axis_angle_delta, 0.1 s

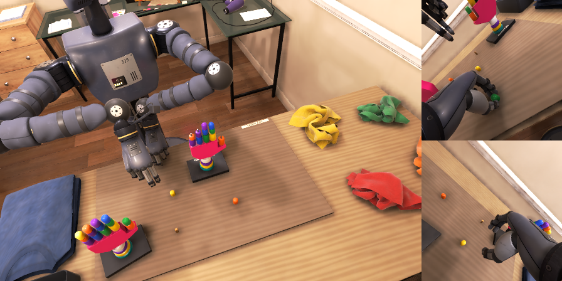R 526 -61 177, 5 0 -100, 100 -7 5, 47, tips 15 16 124, 24 78 125, 6 77 125, -10 40 66, -21 39 60. L 370 -24 30, 5 -1 -100, -97 25 -5, 13, tips 15 -32 125, 24 -60 126, 7 -61 126, -10 -40 66, -22 -39 59. Base. Camera 995 -27 811, -59 23 -77, 48 87 -10

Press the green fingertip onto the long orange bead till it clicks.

right position: 0.0 0.0 0.0; thumb: 0.0 0.0 0.0; index: 0.0 0.0 0.0; middle: 0.0 0.0 0.0; ring: 0.0 0.0 0.0; little: 0.0 0.0 0.0
left position: 0.0 0.0 0.1; gripper: 0.0; thumb: 0.1 -0.8 -0.3; index: -0.1 0.7 -0.2; middle: -0.1 0.4 -0.2; ring: 0.0 0.0 -0.3; little: 0.0 0.0 -0.2
